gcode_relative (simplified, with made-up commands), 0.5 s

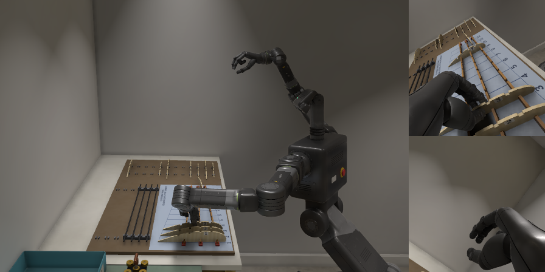R 476 45 598, 46 54 -71, 46 54 71, 14, tips 15 32 125, 23 62 125, 7 61 125, -10 40 66, -22 40 59. L 276 564 51, -8 -21 -98, -68 72 -10, 0, tips 15 -38 124, 27 -53 126, 6 -54 126, -10 -43 56, -22 -42 51. Base. Camera -537 1525 820, 60 -74 -31, -77 -64 4

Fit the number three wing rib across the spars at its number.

T1 G91 G1 X-0.2 Y0.1 Z0.1 A0.0 B0.0 C0.0 S14.5
T2 G91 G1 X-0.4 Y-0.1 Z2.6 A0.0 B0.0 C0.0 S14.4
T2 M100 (thumb) -0.4 7.5 0.7
T2 M100 (index) -0.5 -9.9 -0.5
T2 M100 (middle) 0.3 -7.8 0.6
T2 M100 (ring) 0.1 1.2 4.5
T2 M100 (little) 0.2 1.5 3.1
